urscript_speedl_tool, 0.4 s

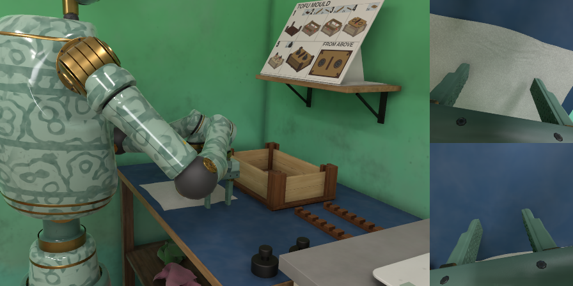R 19 441 1112, 0 100 0, -89 0 -45, 55. L -51 452 1248, 1 100 -1, -89 0 -46, 84. Base. Camera 1307, 1 23 97, 100 -2 0

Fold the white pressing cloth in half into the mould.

speedl(in_tool([-0.133, 0.001, 0.011, 0.00, 0.00, 0.00]), a=5) # right
rq_move(128) # right
speedl(in_tool([-0.182, 0.000, -0.001, 0.01, 0.01, 0.00]), a=5) # left
rq_move(106) # left
set_base([0.000, 0.000, 0.000])
